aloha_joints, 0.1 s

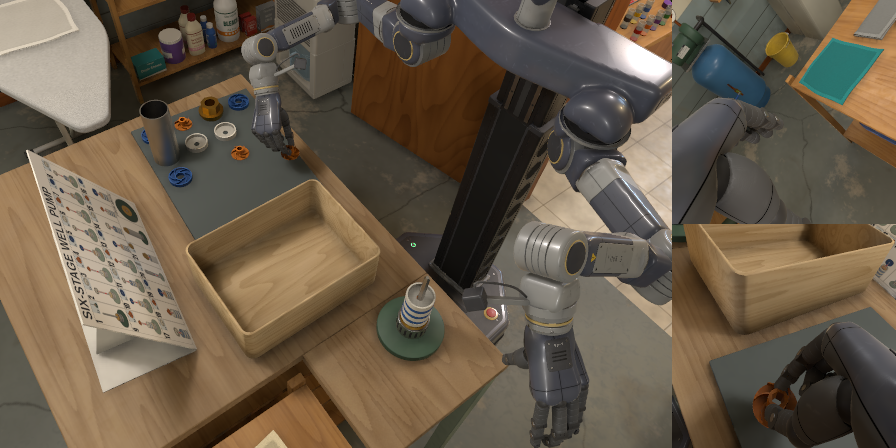R joints 96 74 -91 96 114 -73 -32, 367 -330 85, -24 35 -90, 83 56 0, 5, tips 15 32 124, 16 59 125, 6 44 71, -10 40 62, -21 39 56. L joints 52 101 -61 69 51 -109 63, 556 436 331, -1 0 -100, -50 -87 0, 96, tips 15 12 123, 21 -106 124, 4 -106 125, -13 -107 122, -28 -104 102. Torso joints 580. Base. Camera 965 438 1126, -42 -41 -81, -74 67 5
[0.903, 1.755, -1.065, 1.208, 0.897, -1.902, 1.108, 1.00, 0.015, 0.012, 0.123, 0.021, -0.106, 0.124, 0.004, -0.106, 0.125, -0.013, -0.107, 0.122, -0.028, -0.104, 0.102, 1.683, 1.296, -1.592, 1.678, 1.998, -1.266, -0.555, 0.05, 0.015, 0.032, 0.124, 0.016, 0.059, 0.125, 0.006, 0.044, 0.071, -0.010, 0.040, 0.062, -0.021, 0.039, 0.056, 0.580, 0.000, 0.000, 0.000]

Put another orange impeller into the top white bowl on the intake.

[0.903, 1.754, -1.066, 1.208, 0.896, -1.901, 1.108, 1.00, 0.015, 0.012, 0.123, 0.021, -0.106, 0.124, 0.004, -0.106, 0.125, -0.013, -0.107, 0.122, -0.028, -0.104, 0.102, 1.653, 1.358, -1.547, 1.849, 1.998, -1.201, -0.346, 0.00, 0.016, 0.036, 0.123, 0.016, 0.055, 0.124, 0.006, 0.044, 0.069, -0.010, 0.040, 0.060, -0.021, 0.039, 0.054, 0.581, 0.000, 0.000, 0.000]
